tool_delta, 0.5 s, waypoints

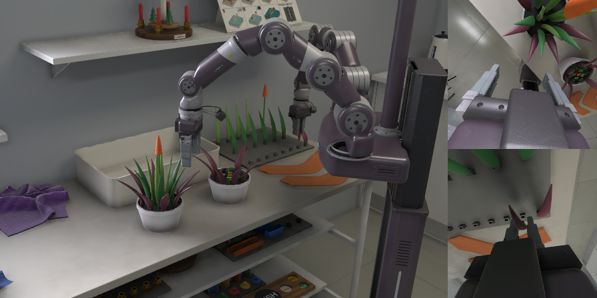R 351 834 2206, -1 100 1, 78 0 62, 22. L -83 638 1460, 0 100 0, 20 0 98, 94. Base. Camera 922, 1 39 92, 100 -2 0

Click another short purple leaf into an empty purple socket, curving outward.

R477440455499500522478 L500500500 B500500500
